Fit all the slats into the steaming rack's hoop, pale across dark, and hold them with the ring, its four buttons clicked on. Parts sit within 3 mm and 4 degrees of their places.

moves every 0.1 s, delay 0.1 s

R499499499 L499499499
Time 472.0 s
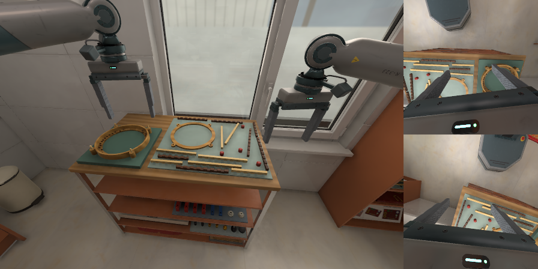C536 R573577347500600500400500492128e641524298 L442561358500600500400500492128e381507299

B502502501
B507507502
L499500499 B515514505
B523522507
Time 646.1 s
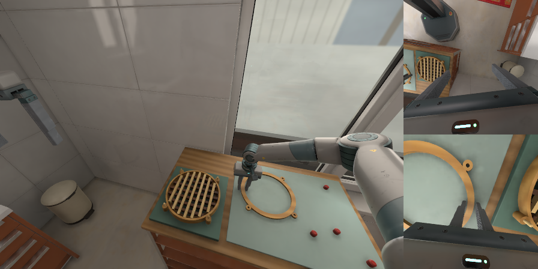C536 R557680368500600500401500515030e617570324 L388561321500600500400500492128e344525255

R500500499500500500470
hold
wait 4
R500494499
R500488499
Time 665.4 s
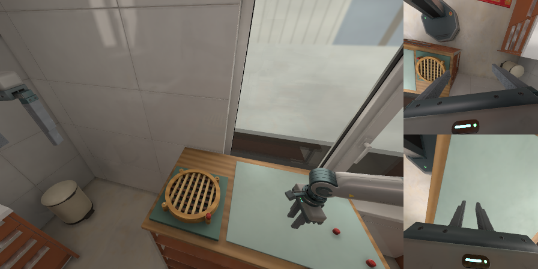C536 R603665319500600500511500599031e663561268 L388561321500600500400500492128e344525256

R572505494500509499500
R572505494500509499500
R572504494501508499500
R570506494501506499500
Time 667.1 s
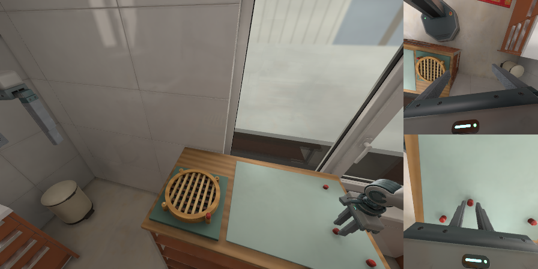C536 R648674316500600500525500597031e668559248 L388561321500600500400500492128e344525256

hold
R500505499501501500500
R499511498
R500515498
R499514499
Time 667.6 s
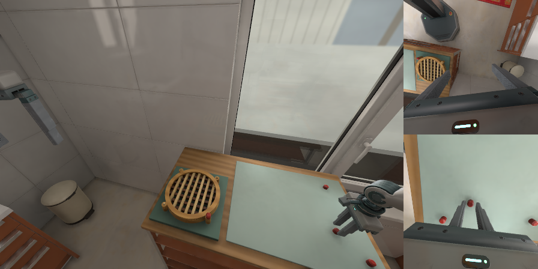C536 R648676316500600500526500597031e668559249 L388561321500600500400500492128e344525256

hold
R499504499
R500501499
hold
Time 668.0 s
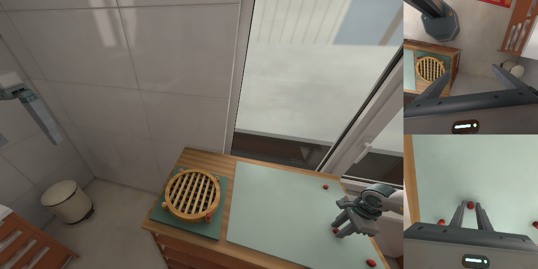C536 R648679316500600500526500597031e667560251 L388561321500600500400500492128e344525256

hold
R500499499500500500469
hold
hold
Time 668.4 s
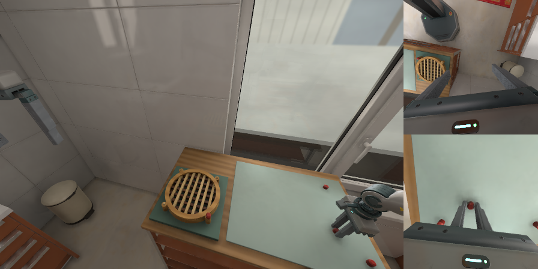C536 R648679316500600500526500597021e667560251 L388561321500600500400500492128e344525256

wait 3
R499488499
R496478501
R481472509
R463475517
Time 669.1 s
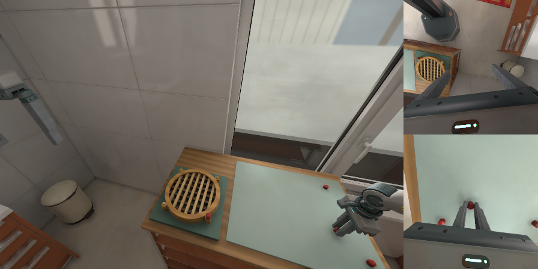C536 R647674316500600500526500597021e668559249 L388561321500600500400500492128e344525256

R447480525
R440485529e492503543
R437488530e489503548
R436490530e486503552
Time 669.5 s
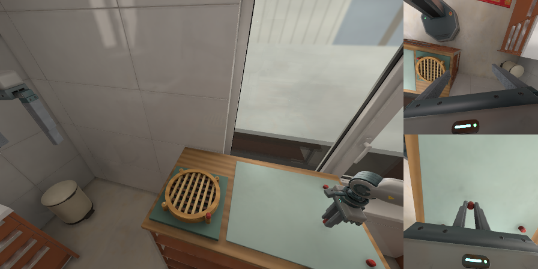C536 R632669324500600500526500597021e665560260 L388561321500600500400500492128e344525256

R436490529500500501500e483502554
R436490529
R436490529
R436490530
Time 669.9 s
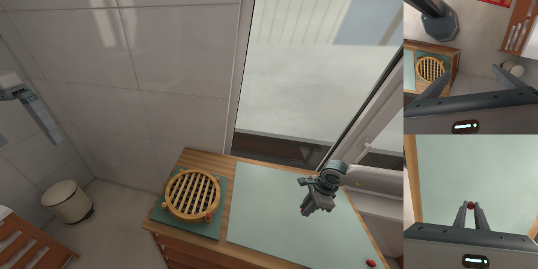C536 R611667333500600500526500597021e659561277 L388561321500600500400500492128e344525256

R436490530
R436490530e466503557
R436490530e462501557
R436490530
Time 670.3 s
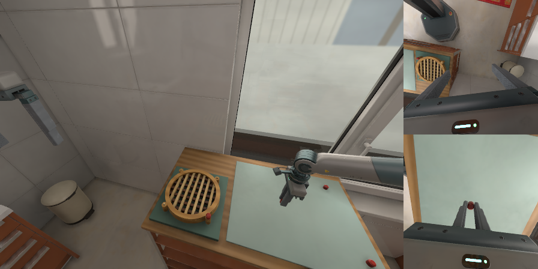C536 R591664343500600500526500597021e649562295 L388561321500600500400500492128e344525255

R437490529
R437490529
R437490530
R437490530e449501546
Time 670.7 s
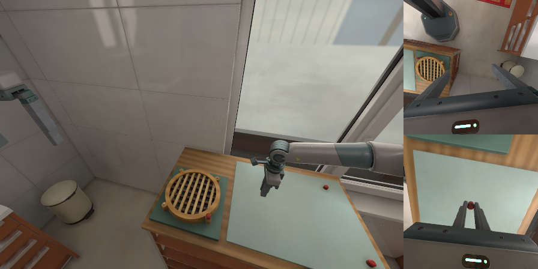C536 R570661353500600500526500597021e635563311 L388561321500600500400500492128e344525255

R437490530e446500544
R436489530e444500541
R436489529e442501538
R437490529e442500534
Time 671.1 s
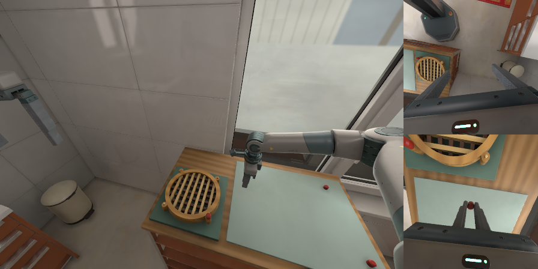C536 R550658363500600500526500597021e618563324 L388561321500600500400500492128e344525255

R439493529
R443497527
R457505520
R474511512
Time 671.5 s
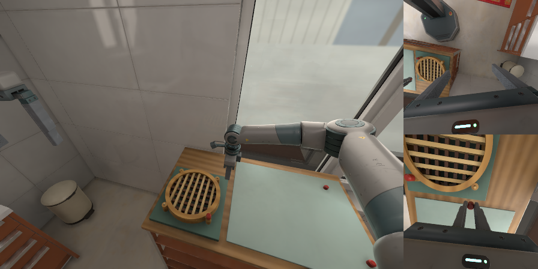C536 R530656372500600499526500597021e600564333 L388561321500600500400500492128e344525255

R488510505
hold
hold
R501500499
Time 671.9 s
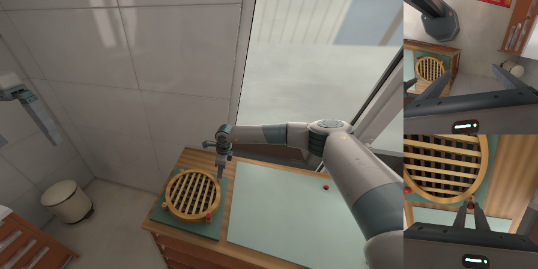C536 R525659374500600500526500597021e597566334 L388561321500600500400500492128e344525255

hold
hold
hold
hold
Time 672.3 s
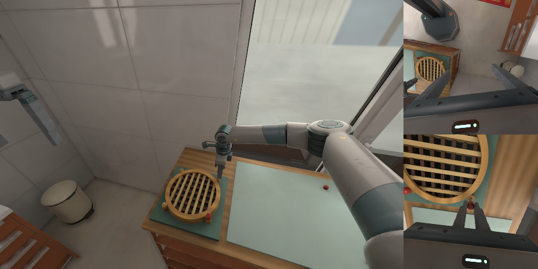C536 R525659374500600500526500597021e597566334 L388561321500600500400500492128e344525255

R502499499
R503499499
hold
hold
hold
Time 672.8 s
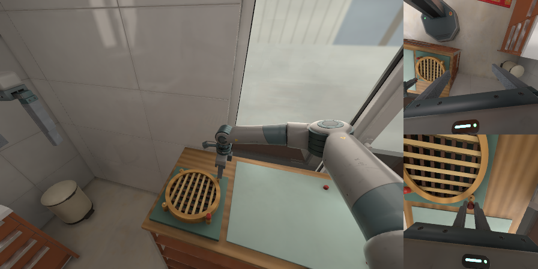C536 R526659374500600500526500597021e597566334 L388561321500600500400500492128e344525255

hold
R499501500
R497502500
R495503500
R494503500
R494503501
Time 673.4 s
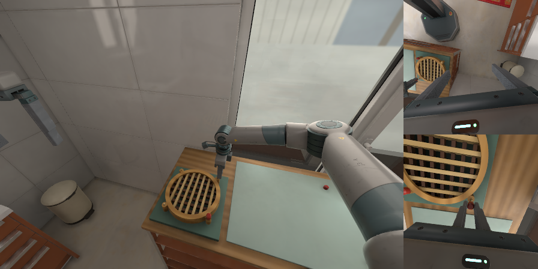C536 R524660374500600500526500597021e595566334 L388561321500600500400500492128e344525255

R494503501
R496504500
R499505500
R501506499
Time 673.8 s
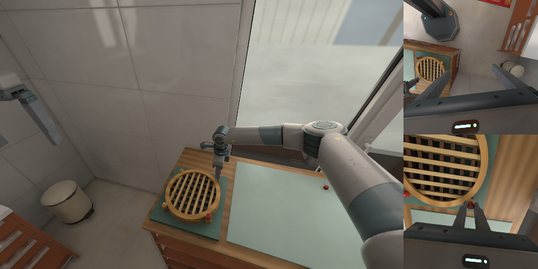C536 R523661375500600500526500597021e594567335 L388561321500600500400500492128e344525255

R501507499
R501507499
R501508499
R501508499
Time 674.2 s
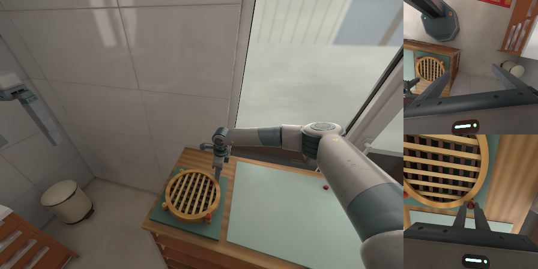C536 R523664375500600500526500597021e593569335 L388561321500600500400500492128e344525255

R501507499
R501507499
R501508499
hold
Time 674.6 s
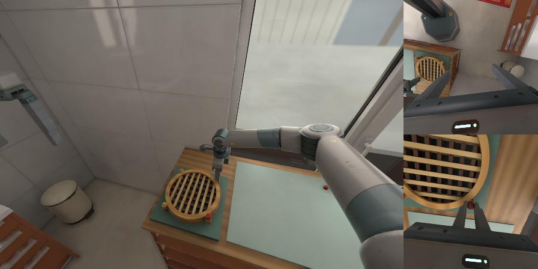C536 R523665375500600500526500597021e593570335 L388561321500600500400500492128e344525255

R502507499
hold
hold
hold
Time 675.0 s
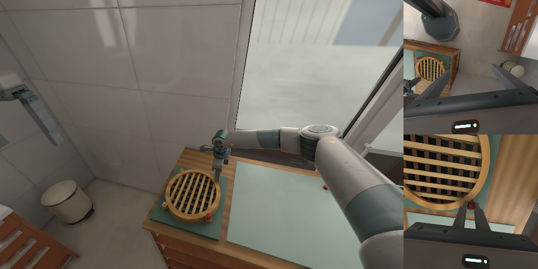C536 R523666375500600500526500597021e593570335 L388561321500600500400500492128e344525256

R501500499
R501497499
hold
hold
hold
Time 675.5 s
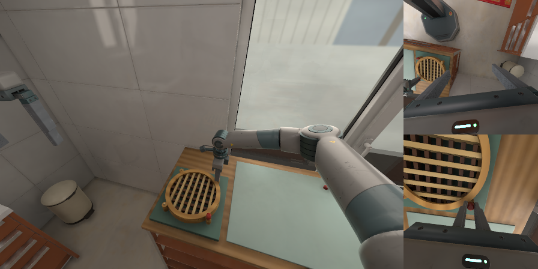C536 R523666375500600500526500597021e593570334 L388561321500600500400500492128e344525255

hold
R501497499500500500510
hold
hold
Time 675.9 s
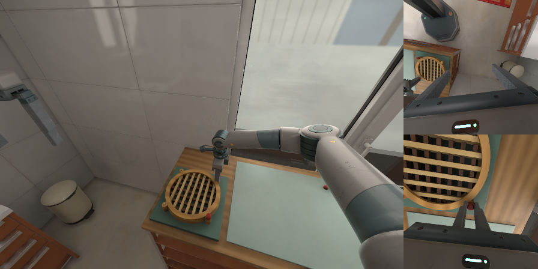C536 R523666375500600500526500597031e593570335 L388561321500600500400500492128e344525255

R501499499
R502493499
R504483499
R516478499
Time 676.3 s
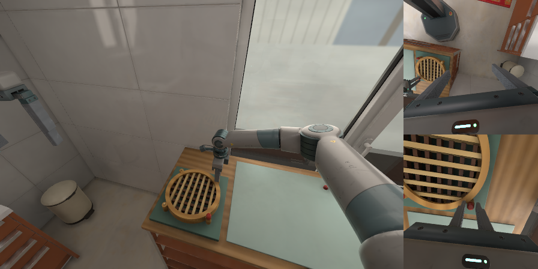C536 R523665375500600500526500597031e593569335 L388561321500600500400500492128e344525255

R536480498
R556489496500501500500
R567496496500502500500e549491480
R572501496500503500500
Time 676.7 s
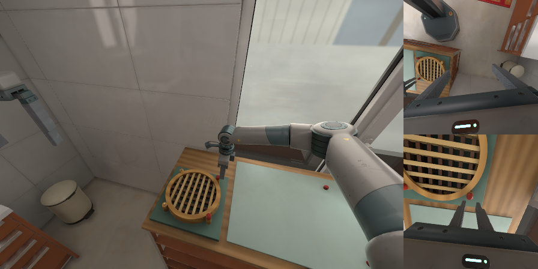C536 R534659375500600500526500596031e606565331 L388561321501600500400500492128e345525255

R572503496500504500500
R572504496499504500500
R572504496499504500500
R573505496500504500500
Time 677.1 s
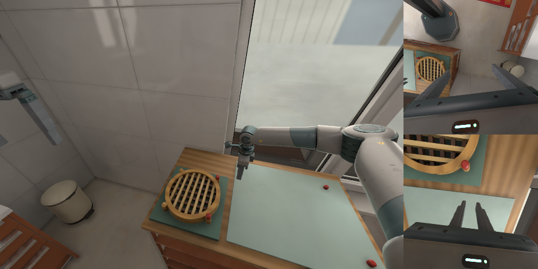C536 R557660374500600500530500595031e621564322 L388561321500600500400500492128e344525255

R573505496500504500500
R573505496500504500500
R573504496500505500500e531498473
R573504496500505499500
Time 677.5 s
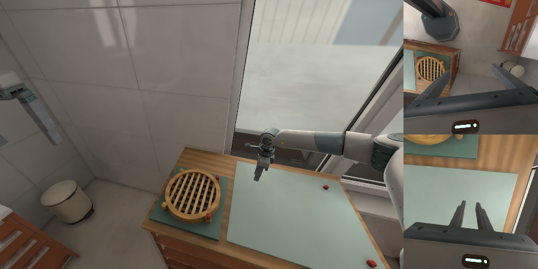C536 R583662373499600500535501594031e634564312 L388561321500600500400500492128e344525255

R572504497500504499500
R572504496500504500500
R572505496500504500500
R573504496501504500500
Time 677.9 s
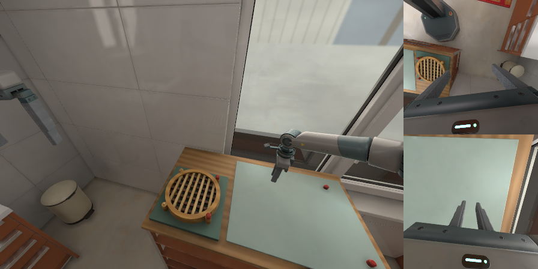C536 R606664373500600500540501592031e643564303 L388561321500600500400500492128e344525255

R572504496501504499500
R572504496500505499500e512500484
R572504496500505499500
R571504496500505500500
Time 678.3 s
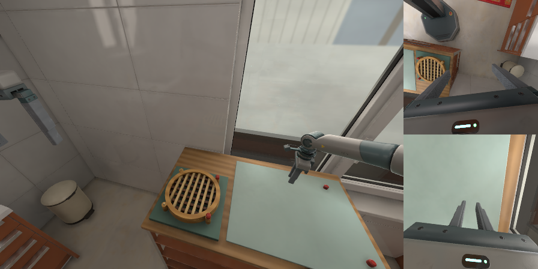C536 R626665372500600500544500590031e648564296 L388561321500600500400500492128e344525255

R572504496500504500500
R572504496501504500500
R572504496501503499500
R571506495501503499500
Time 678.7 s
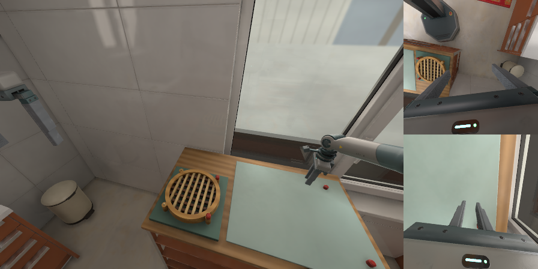C536 R652668372499600500548501588031e650567293 L388561321500600500400500492128e344525255

R568508496
R556512496
R538516497500501499500
R520515498
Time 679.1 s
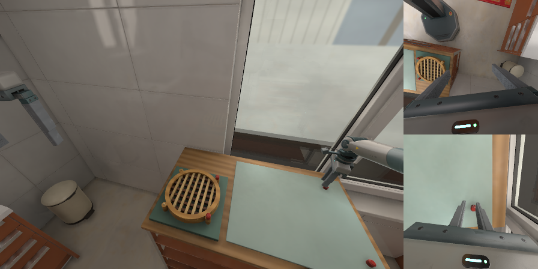C536 R670671371499600500550500587031e647572296 L388561321500600500400500492128e344525255

R509510499
hold
hold
hold
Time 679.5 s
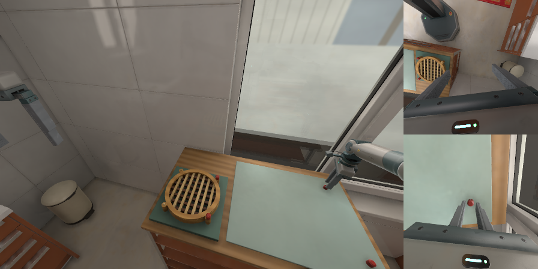C536 R674674371500600500550500586031e645574297 L388561321500600500400500492128e344525255

hold
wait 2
R498498499
R497498499
hold
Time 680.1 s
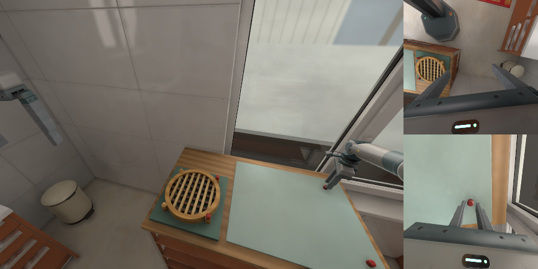C536 R674674371500600500550500586031e646574297 L388561321500600500400500492128e344525255

hold
hold
R499504499
R499510499
R499514499
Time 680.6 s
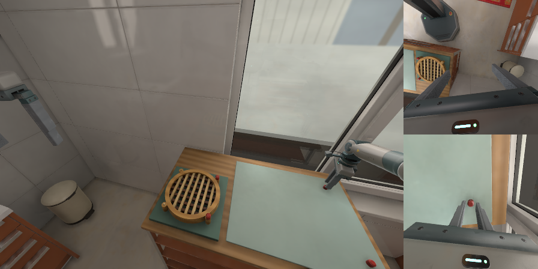C536 R673675371500600500550500586031e645575297 L388561321500600500400500492128e344525255

R499513499
R499508499
hold
hold
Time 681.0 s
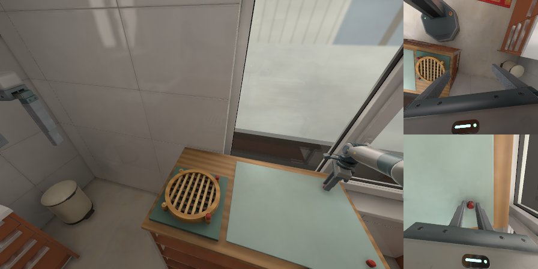C536 R673679371500600500550500586031e644577298 L388561321500600500400500492128e344525255

hold
R499499499500500500469
hold
R499499499
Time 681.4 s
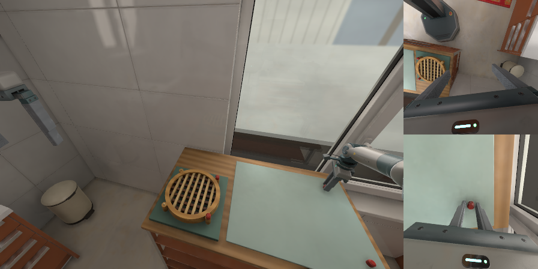C536 R673679371500600500550500586021e643577299 L388561321500600500400500492128e344525255

hold
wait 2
R500487499
R496475499
R481466500
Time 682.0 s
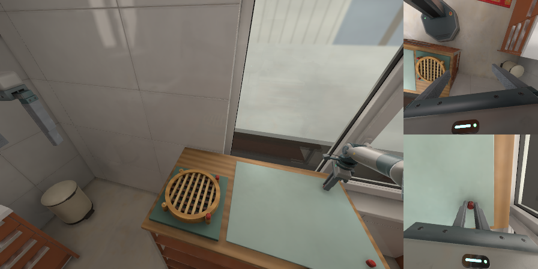C536 R673678371500600500550500586021e645575297 L388561321500600500400500492128e344525255

R462465502e514470488
R444472503
R433481504
R428489505
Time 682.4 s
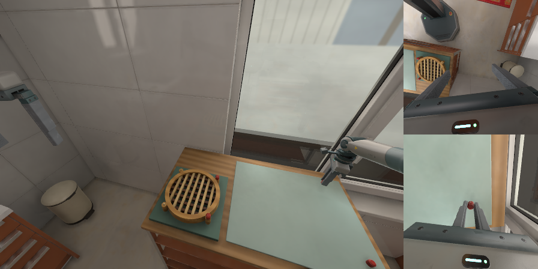C536 R661668372501600500550499586021e649566294 L388561321500600500400500492128e344525255

R427492505
R426493505
R426493505
R426494505
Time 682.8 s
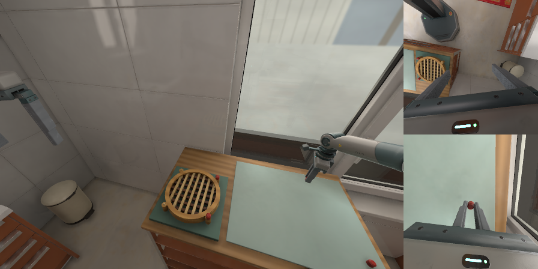C536 R635665374501600500550500586021e648564296 L388561321500600500400500492128e344525255

R426494506e483497522
R426493506e480497526
R426493506e477497528
R426494505e475499528
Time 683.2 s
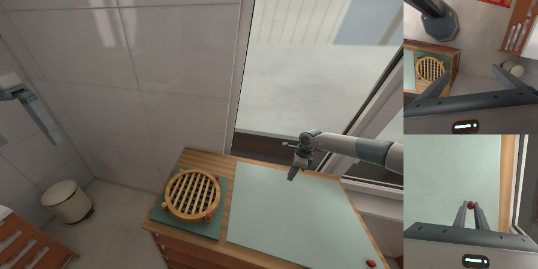C536 R614663376500600500550500586021e643563303 L388561321500600500400500492128e344525255

R427494505e472501530
R427494505e469500531
R427494505
R427493506
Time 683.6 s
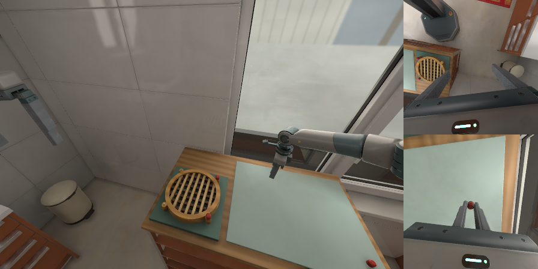C536 R588662378500600500550500586021e634563312 L388561321500600500400500492128e344525255

R427494506
R427494505
R427494505
R427494505e450501532
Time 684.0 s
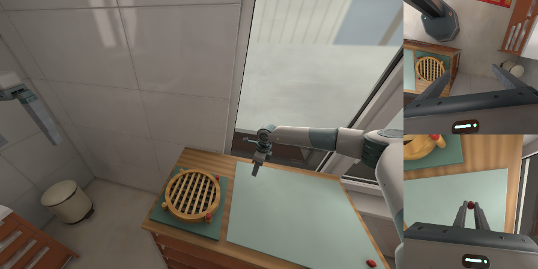C536 R567660379500600500550500586021e621564322 L388561321500600500400500492128e344525255

R426494506
R427494505
R427493505
R428493505
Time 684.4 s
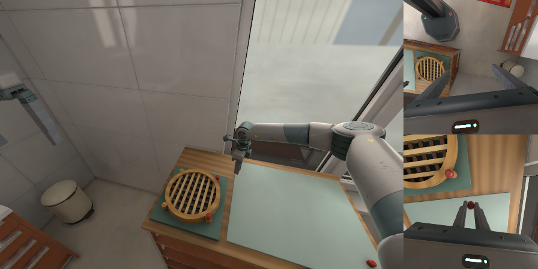C536 R544659381500600500550500586021e604564331 L388561321500600500400500492128e344525255

R427494505
R427494505
R427494505
R428494505
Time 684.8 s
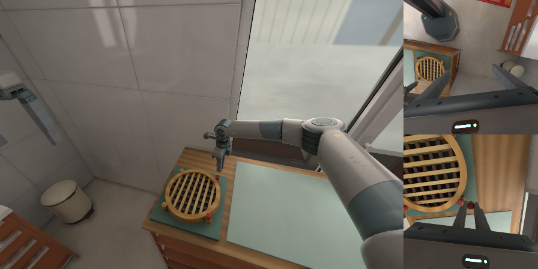C536 R517656383500600499550500586021e585565337 L388561321500600500400500492128e344525255

R428494505
R428494505
R428494505
R429496505
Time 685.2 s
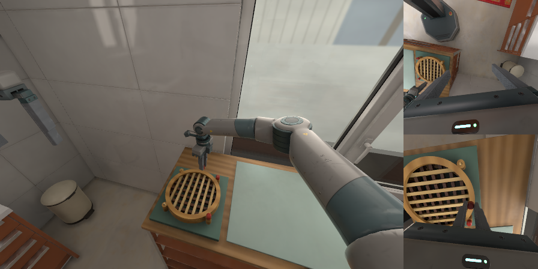C536 R497655385501600499550500586021e563566340 L388561321500600500400500492128e344525255

R434500505
R450507503
R469512502
R487511500
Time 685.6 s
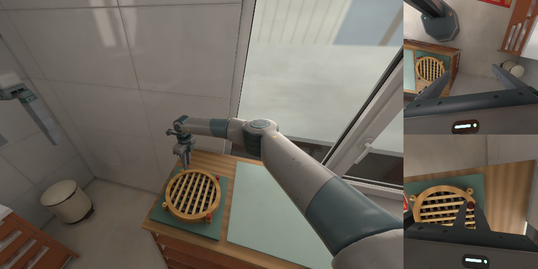C536 R477656387501600499550500586021e543569337 L389561321500600500400500492128e345524255

hold
hold
R501500499
hold
